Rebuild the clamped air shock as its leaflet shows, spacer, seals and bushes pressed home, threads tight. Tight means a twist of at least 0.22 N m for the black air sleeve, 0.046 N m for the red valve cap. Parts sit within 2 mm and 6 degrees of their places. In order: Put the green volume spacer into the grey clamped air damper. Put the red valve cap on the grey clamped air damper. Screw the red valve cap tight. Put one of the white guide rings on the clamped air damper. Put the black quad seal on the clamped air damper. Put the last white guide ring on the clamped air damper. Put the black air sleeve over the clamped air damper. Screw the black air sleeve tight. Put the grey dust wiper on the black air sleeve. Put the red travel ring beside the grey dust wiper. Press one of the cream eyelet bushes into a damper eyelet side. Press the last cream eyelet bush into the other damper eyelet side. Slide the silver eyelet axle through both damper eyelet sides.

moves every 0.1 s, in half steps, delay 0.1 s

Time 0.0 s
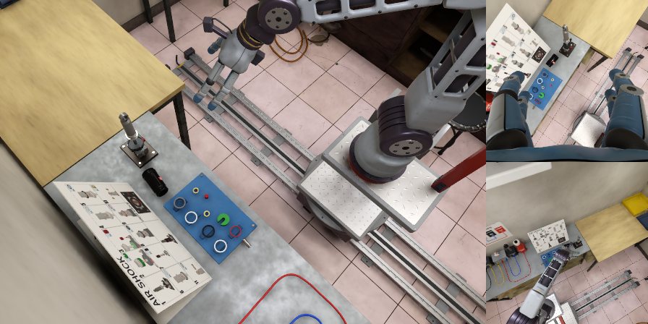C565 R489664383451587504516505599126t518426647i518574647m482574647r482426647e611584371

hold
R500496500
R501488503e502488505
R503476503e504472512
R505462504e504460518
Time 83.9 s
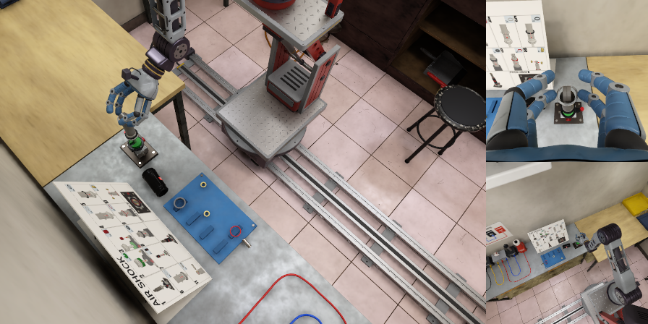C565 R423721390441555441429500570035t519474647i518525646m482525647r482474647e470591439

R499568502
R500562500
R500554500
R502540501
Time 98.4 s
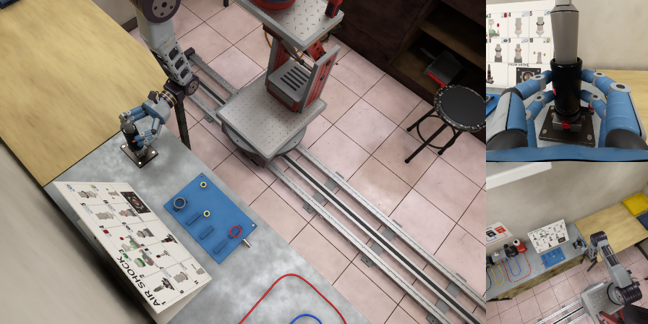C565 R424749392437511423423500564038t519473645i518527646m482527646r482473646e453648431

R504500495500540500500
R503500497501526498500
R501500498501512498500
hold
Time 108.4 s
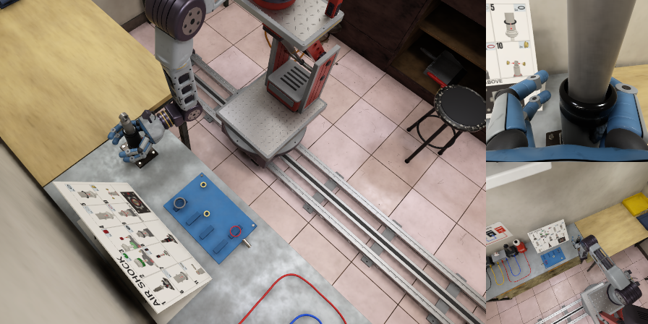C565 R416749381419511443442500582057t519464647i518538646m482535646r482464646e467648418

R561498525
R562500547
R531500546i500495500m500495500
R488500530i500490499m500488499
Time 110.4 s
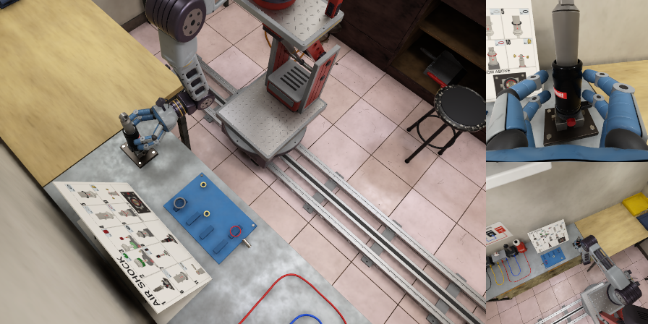C565 R425749392419511443442499582052t519464647i518533646m482534646r482464646e467648418

Ri500499500m500500501
Rt500504500i500495500m500495500r500504500
Rt500508500i500495500m500492500r500507500
Ri500495500m500495500r500510500
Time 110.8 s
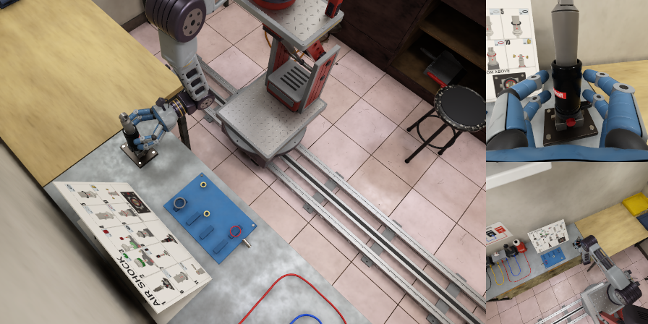C565 R425749392419511443442499582049t519466647i518531646m482533647r482465646e467648418

Rt500505500i500495500m500495500r500504500
Rt499500500i500501500m500499500r500504500
Rt500509498i500488497m500487497r500511498
Rt500521493i500471490m500471489r500528490
Rt500531487i500458480m500457479r500541481
Ri500458480r500541480
Rt500529488i500460482m500459481r500539482
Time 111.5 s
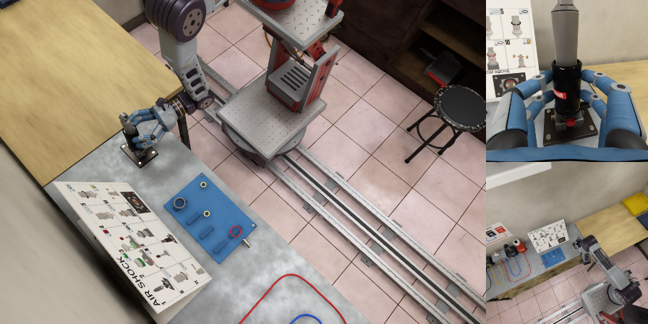C565 R425749392419511443442499582039t518473646i518528646m482528646r482472646e467648418

R503500499500506500500t500528488i500461482m500460481
R503500499500516500500t500527489i500461483m500461482r500538483
R503500497500522500500i500462483
R503500497500524500500
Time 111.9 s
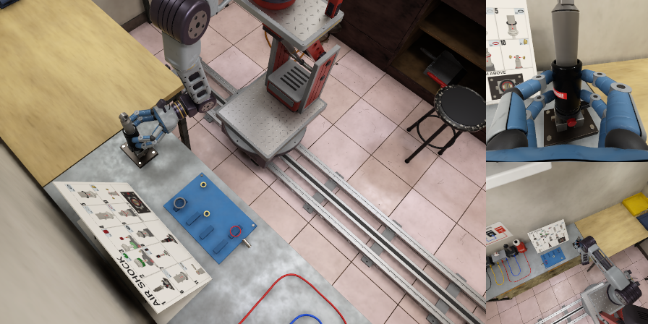C565 R425749392415511448448499585039t519473646i518528646m482528646r482473646e470648416

R503500499498520499500
hold
R502500501i500461482r500536484
hold
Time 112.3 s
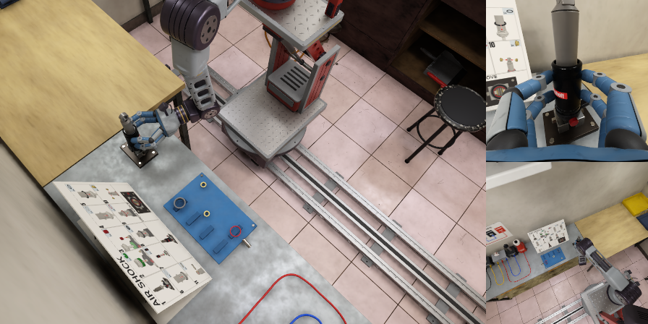C565 R425749392410511457457500590039t518473646i518528646m482528646r482473645e476648412

hold
Rt500518494i500473490m500473490r500525491
Rt500504499i500493499m500493499r500506499
Rt500499500i500501500m500501500r500500501
Rr500499500
Rt500499500
Ri500500499m500500499
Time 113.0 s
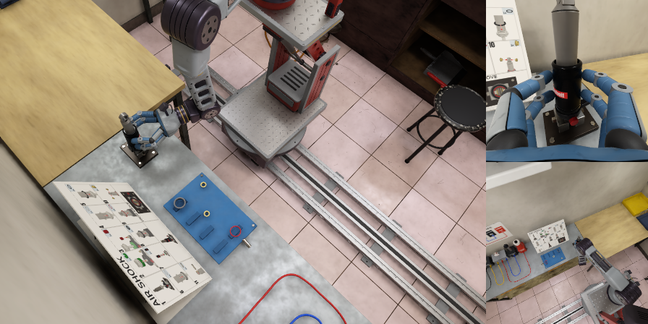C565 R425749392410511457457500590043t518471646i518531647m482531647r482471646e476648412

Rt500497500i500503500m500503500r500497500
Rt500493500i500506500m500506500r500493500
Rr500493500
Ri500503500m500503500
Rr500498501
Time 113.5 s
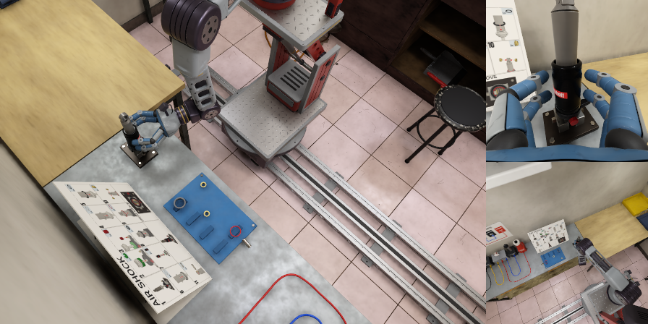C565 R425749392410511458457500590055t518464646i518536646m482536647r482465646e476648411

hold
hold
R527496513t500502500i500498500m500498500r500502500
R557494519503498499500i500496500m500496500r500504500
R576498501507492492500t500512498i500482496m500481496r500519496
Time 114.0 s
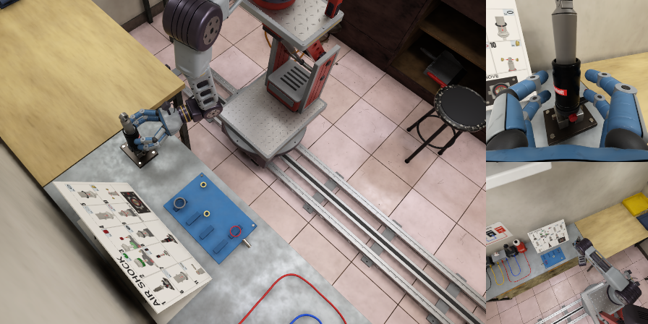C565 R429749394410511458457500590054t518465646i518535646m482535647r482464647e477648411

R576506469511484487500t500502501i500498500m500498500r500502500
R567510434517478482500t500507500i500491499m500491499r500509499
R555514413520474477500t500496501i500507502m500508502r500493502
R546514404521472475500r500495501
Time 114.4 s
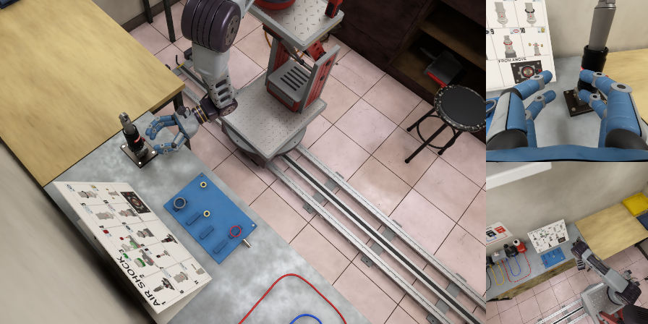C565 R445751382420527447444496583038t518472646i518526646m482526646r482474646e490640405

R544516403521472475500
R544516401521472475500
R544516401522472474500
R543514405520472473500
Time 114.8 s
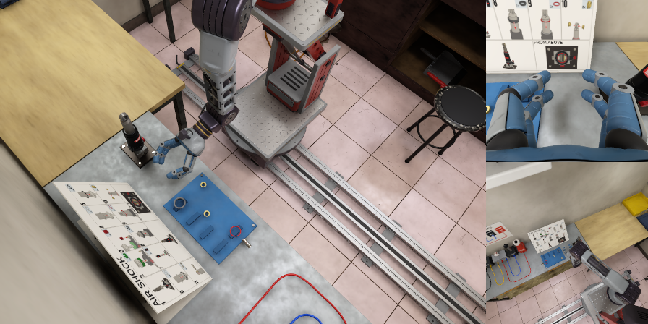C565 R455755362437548439429496570048t518468646i518532647m482532647r482468647e495630404

R542514409519474475500
R534512425517478481500
R526510443513482486500
R513504468
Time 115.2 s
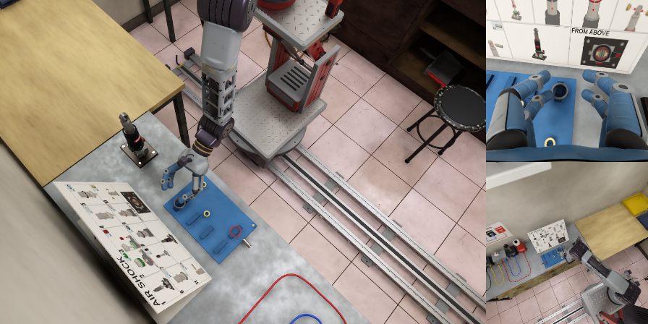C565 R462758347453562437419499559048t518468646i518532647m482532647r482468647e497627404

R504500489501496496500
hold
hold
hold
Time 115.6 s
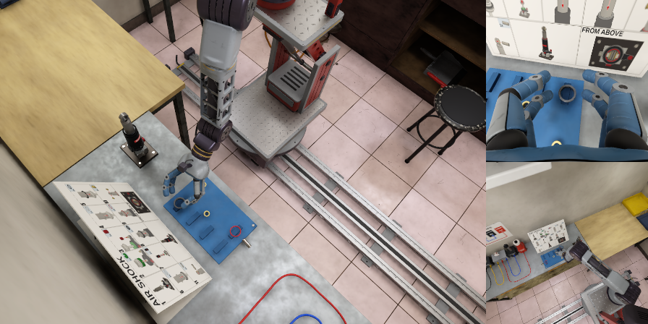C565 R464759344457564437417500556048t518468646i518532647m482532647r482468647e497626404

R496520494
R493536489
R493540489
R496530494
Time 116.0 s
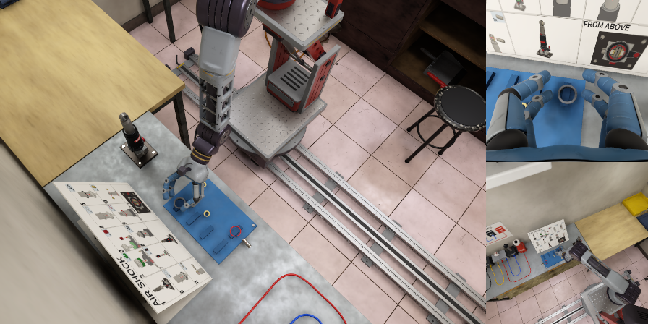C565 R463763343457564437417500556048t518468646i518532647m482532647r482468647e497630404

R497518497
hold
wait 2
Rt500503500i500497500m500496500r500504500
Rt500504500i500495500m500495500r500505500
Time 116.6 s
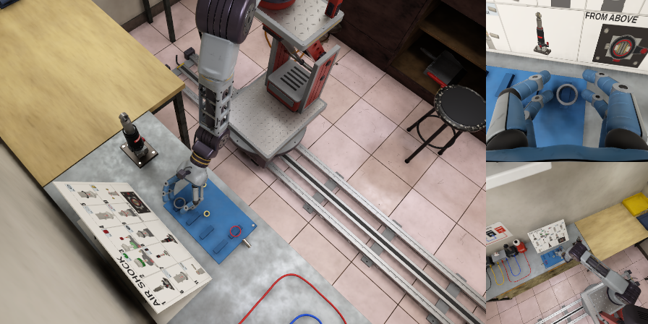C565 R462766342457564437417500556048t518468646i518532647m482532647r482468647e496634403

Rt500504500m500495500r500505500
Rt500504500i500495500m500494500r500505500
Rt500504500i500496500r500504500
Rt500501500m500497499r500503499
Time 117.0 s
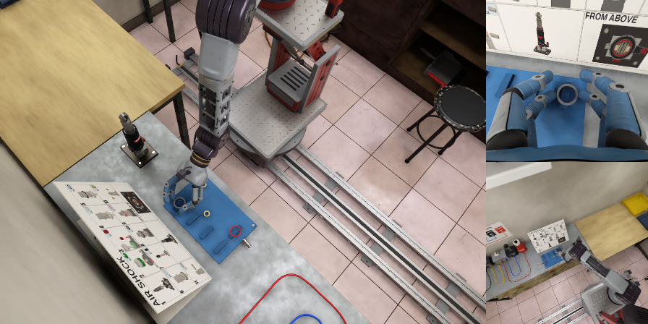C565 R462766342457564437417500556037t518473646i518526647m482526647r482474647e496634403

hold
Rt500501500i500498499m500497499r500504499
hold
Rm500497500
Ri500499500
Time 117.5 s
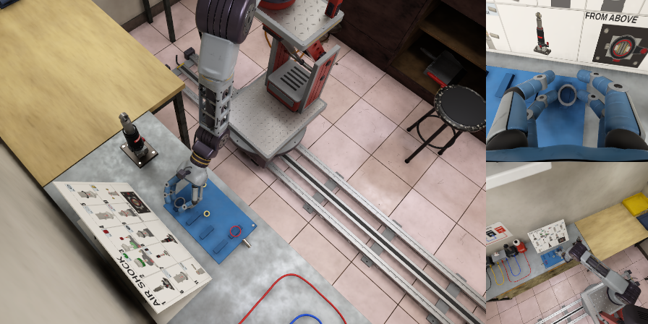C565 R462766342457564437417500556032t518475646i518523646m482524646r482477646e496634403

Rr500501500
hold
R500492500t500501500i500501501m500501500r500499501
R500478500
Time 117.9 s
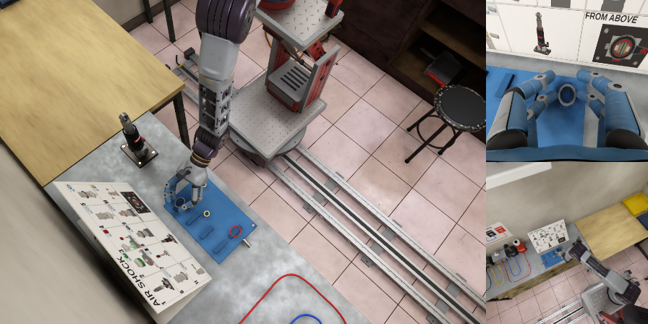C565 R462766342457564437417500556031t518475646i518522646m482523646r482477646e496634403

R500462500r500499500
R500450500
R500456500
hold
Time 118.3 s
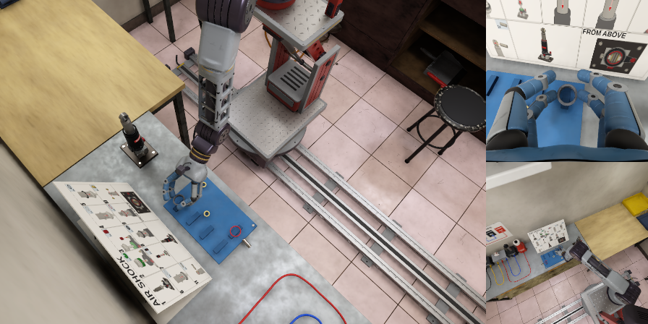C565 R462758342457564437417500556031t518476646i518524647m482524646r482475647e496627404

Rr500501500
R500500500
hold
R493488508m500499500
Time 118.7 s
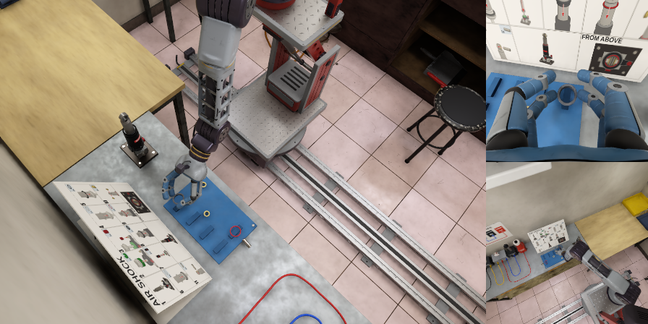C565 R462756342457564437417500556031t518476646i518524647m482525646r482475647e497624405

R479470525500502500500r500501500
R465446541500506500500r500502500
R457430551500508500500
R453424556500508500500
